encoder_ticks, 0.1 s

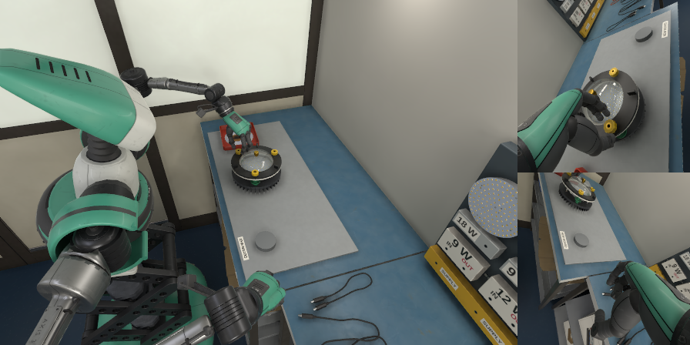R joints 100 116 -75 125 120 -68 -36, 362 -380 956, 1 0 -100, 71 70 1, 30, tips 16 16 107, 16 78 107, 6 43 74, -10 40 66, -21 39 60. L joints 135 83 -118 123 102 -56 -13, 460 238 912, -1 1 -100, -65 76 2, 31, tips 15 -24 124, 24 -70 125, 6 -70 125, -10 -41 64, -22 -40 57. Torso joints 169. Base. Camera 296 -664 1605, 19 72 -67, 96 -27 -1
3180,3363,1200,3475,3411,1273,1635,30,16,16,107,16,78,107,6,43,74,-10,40,66,-21,39,60,3587,2996,702,3450,3213,1413,1905,31,15,-24,124,24,-70,125,6,-70,125,-10,-41,64,-22,-40,57,169,0,0,2048

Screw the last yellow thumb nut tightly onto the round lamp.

3180,3363,1200,3475,3410,1273,1635,30,16,15,108,16,79,108,6,43,74,-10,40,66,-21,39,60,3586,3009,714,3544,2965,1384,2330,31,15,-24,125,24,-69,125,6,-69,125,-10,-40,65,-22,-40,58,169,0,0,2048
